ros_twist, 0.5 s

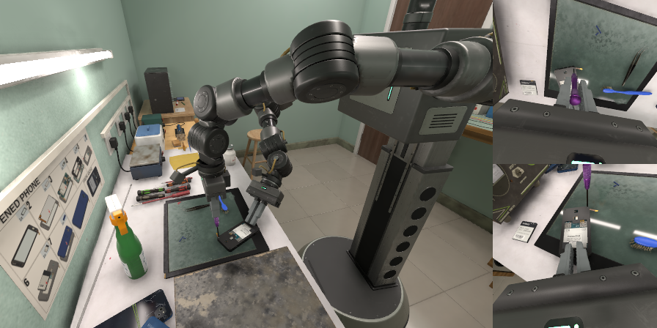R 537 125 30, 57 54 -63, 68 -73 0, 8. L 646 164 118, 0 0 -100, 15 -99 0, 16. Camera 636 651 521, -14 -87 -48, -99 16 0

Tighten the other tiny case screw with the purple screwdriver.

right_twist: {linear: {x: 0.000, y: 0.000, z: 0.000}, angular: {x: 0.00, y: 0.00, z: 0.00}}
right_gripper: {position: 0.009}
left_twist: {linear: {x: 0.000, y: 0.007, z: 0.006}, angular: {x: 0.00, y: -0.01, z: 1.54}}
left_gripper: {position: 0.000}
